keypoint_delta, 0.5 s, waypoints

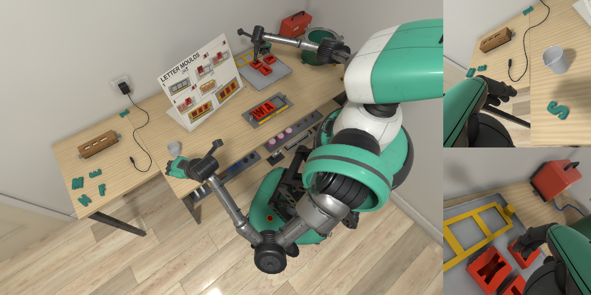R 203 828 1052, 0 100 0, 51 0 86, 68, tips 15 5 124, 24 89 125, 6 88 125, -10 40 66, -22 39 59. L -136 742 300, 0 100 0, 86 0 -51, 96, tips 15 12 123, 21 -106 124, 4 -106 125, -13 -107 122, -28 -104 102. Base. Camera 1713, -1 88 48, 100 1 0

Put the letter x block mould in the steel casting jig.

R497523521484502523521499480t500500500i500500500m500500500r500500500l500499500 L500500500500500500500500500 B500500500
